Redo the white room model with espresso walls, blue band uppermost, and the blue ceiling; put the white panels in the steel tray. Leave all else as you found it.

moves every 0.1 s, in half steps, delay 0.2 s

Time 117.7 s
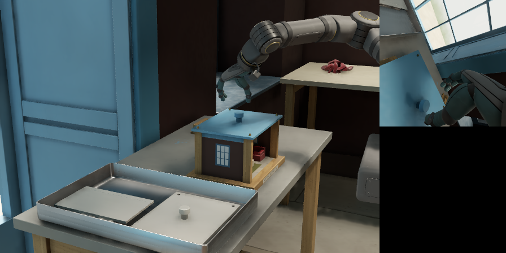C517 R527581589521590539412500548061t512503604i518576605m503576605e613537596

R480454464535500481500e442468444
R485462471527500486500e457472451
R491474482518500491500
R495486491
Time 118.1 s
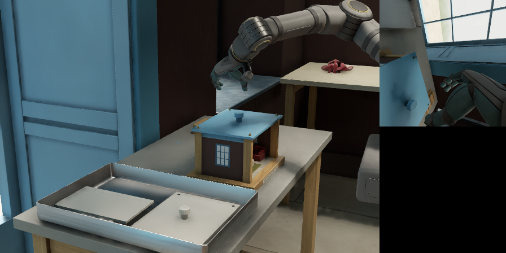C517 R524573583530578555412500548061t512503604i518576605m503576605e601530587

hold
R500498500
hold
hold
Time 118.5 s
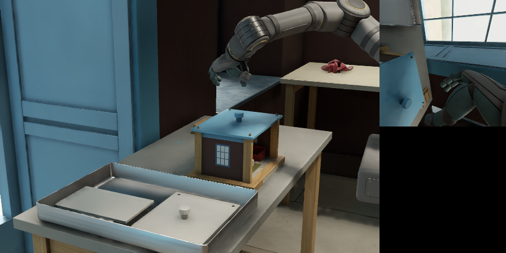C517 R523570581533572561412500548061t512503604i518576605m503576605e598527582

hold
hold
hold
hold
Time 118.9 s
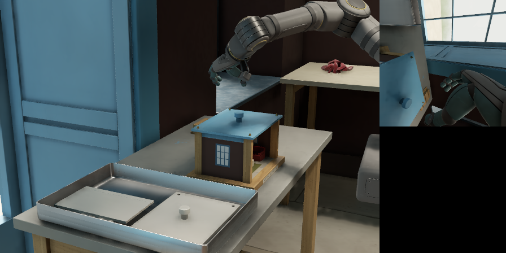C517 R523569581533572561412500548061t512503604i518576605m503576605e598527582

hold
hold
hold
hold
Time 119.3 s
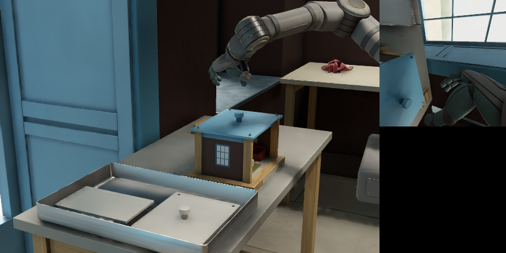C517 R523569581533572561412500548061t512503604i518576605m503576605e598527582

done
